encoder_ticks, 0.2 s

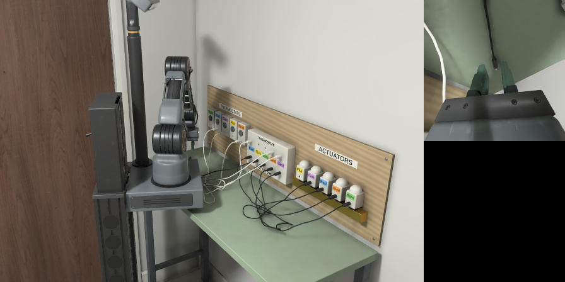R joints -78 36 109 0 33 -3, 151 435 70, 0 3 -100, -99 15 0, 27. Torso joints 576. Base. Camera 69 -1516 837, 9 93 -35, 99 -10 0
1160,2459,3283,2051,2428,2010,27,576,0,0,2048

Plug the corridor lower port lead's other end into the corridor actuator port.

1160,2467,3280,2051,2423,2010,27,576,0,0,2048
